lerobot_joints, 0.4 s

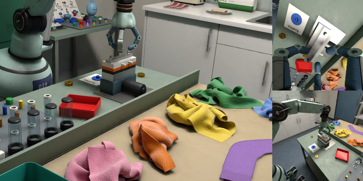R joints 17 23 69 3 76 -7, 528 -163 166, 0 -1 -100, 98 -18 0, 48, tips 0 -32 133, 28 16 133, -28 16 133. Torso joints 148. Base. Camera 1171 -1480 570, -37 86 -36, 91 42 6
{"j1.pos": 17.5, "j2.pos": 23.4, "j3.pos": 69.3, "j4.pos": 2.8, "j5.pos": 76.2, "j6.pos": -7.3, "grip.pos": 34, "thumb_x.pos": 0.0, "thumb_y.pos": -32.1, "thumb_z.pos": 133.2, "index_x.pos": 27.7, "index_y.pos": 16.1, "index_z.pos": 133.1, "middle_x.pos": -27.9, "middle_y.pos": 16.1, "middle_z.pos": 132.8, "t1.pos": 148.3, "forward.pos": 0.0, "left.pos": 0.0, "turn_left.pos": 0.0}

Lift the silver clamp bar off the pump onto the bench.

{"j1.pos": 17.6, "j2.pos": 24.6, "j3.pos": 72.8, "j4.pos": 3.3, "j5.pos": 71.7, "j6.pos": -7.8, "grip.pos": 34, "thumb_x.pos": 0.0, "thumb_y.pos": -32.5, "thumb_z.pos": 133.6, "index_x.pos": 27.9, "index_y.pos": 16.1, "index_z.pos": 133.0, "middle_x.pos": -27.8, "middle_y.pos": 16.2, "middle_z.pos": 132.5, "t1.pos": 148.3, "forward.pos": -0.1, "left.pos": 0.0, "turn_left.pos": 0.0}
